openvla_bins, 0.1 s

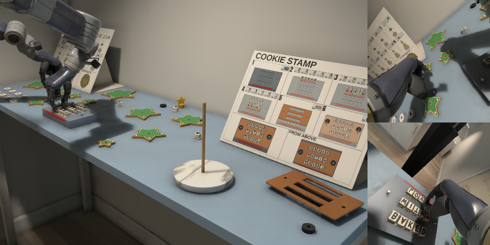R -444 -59 1392, -14 92 36, -69 17 -71, 3, tips 16 35 124, 16 60 125, 7 45 62, -10 43 56, -22 41 51. L -515 -155 1551, 1 93 36, -68 27 -68, 32, tips 14 -15 125, 15 -80 125, 6 -44 74, -10 -40 66, -22 -39 60. Base. Camera 473, 0 -94 -34

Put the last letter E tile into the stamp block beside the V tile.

129 128 128 128 129 126 0 128 128 128 128 128 128 128 128 128 128 128 128 128 128 128 128 128 128 128 128 128 85 128 128 128 128 128 128 128 128 128 128 128 128 128 128 128 128 128 128
